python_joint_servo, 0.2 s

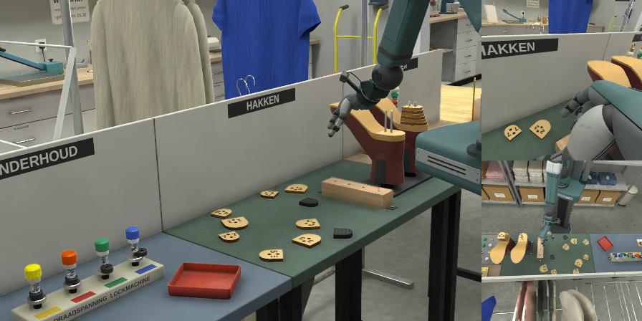R joints -9 30 128 -28 49, 586 122 1021, 27 51 -82, 88 -47 0, 43, tips 15 7 124, 15 87 125, 7 43 74. Torso joints 738. Base. Camera -925 1005 1440, 89 -36 -28, -39 -92 -4
arm.servo_j([-0.161, 0.521, 2.238, -0.481, 0.862])
arm.gripper.move(0.043)
arm.move_thumb(0.015, 0.007, 0.124)
arm.move_index(0.015, 0.087, 0.125)
arm.move_middle(0.007, 0.043, 0.074)
torso.move(0.738)
base.move(0.000, 0.000, 0.000)

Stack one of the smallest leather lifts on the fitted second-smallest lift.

arm.servo_j([-0.274, 0.608, 2.227, -0.567, 0.883])
arm.gripper.move(0.044)
arm.move_thumb(0.015, 0.006, 0.124)
